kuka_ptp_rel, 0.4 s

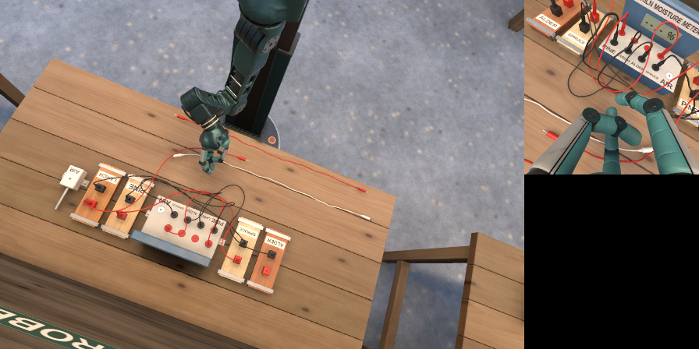R joints 28 6 141 75 -113 97, 431 8 136, 63 22 -75, 13 -97 -18, 24, tips 0 30 107, 14 8 152, -14 8 152. Torso joints 637. Base. Camera 728 119 1194, -31 5 -95, -34 93 16

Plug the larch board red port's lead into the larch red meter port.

PTP_REL {A1 0.37, A2 -0.21, A3 -1.20, A4 1.82, A5 -0.05, A6 1.02}
GRIP(24.0)
